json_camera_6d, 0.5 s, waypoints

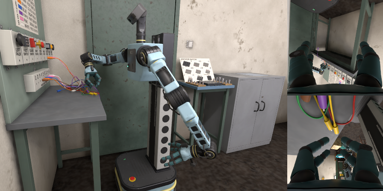R -346 -73 1149, 31 93 -20, 78 -13 61, 26, tips 18 -21 131, 19 21 131, -19 21 131, -19 -21 131. L 138 324 908, -84 26 48, -39 33 -86, 112, tips 19 66 131, 19 -66 131, -19 -66 131, -19 66 131. Base. Camera 1101, 2 -97 -24
{"right": {"position": [-0.346, -0.073, 1.149], "rotation": [-0.540, 0.348, 0.767, 0.782, -0.130, 0.610], "gripper": 0.026, "thumb": [0.018, -0.021, 0.131], "index": [0.019, 0.021, 0.131], "middle": [-0.019, 0.021, 0.131], "ring": [-0.019, -0.021, 0.131]}, "left": {"position": [0.138, 0.324, 0.908], "rotation": [0.384, 0.907, 0.171, -0.392, 0.328, -0.859], "gripper": 0.112, "thumb": [0.019, 0.066, 0.131], "index": [0.019, -0.066, 0.131], "middle": [-0.019, -0.066, 0.131], "ring": [-0.019, 0.066, 0.131]}, "base": [0.000, 0.000, 0.000]}

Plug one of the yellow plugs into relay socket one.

{"right": {"position": [-0.345, -0.067, 1.151], "rotation": [-0.548, 0.344, 0.763, 0.775, -0.136, 0.618], "gripper": 0.026, "thumb": [0.019, -0.021, 0.131], "index": [0.019, 0.021, 0.131], "middle": [-0.019, 0.022, 0.131], "ring": [-0.019, -0.020, 0.131]}, "left": {"position": [0.138, 0.324, 0.908], "rotation": [0.384, 0.907, 0.171, -0.393, 0.328, -0.859], "gripper": 0.112, "thumb": [0.019, 0.066, 0.131], "index": [0.019, -0.066, 0.131], "middle": [-0.019, -0.066, 0.131], "ring": [-0.019, 0.066, 0.131]}, "base": [0.000, 0.000, 0.000]}
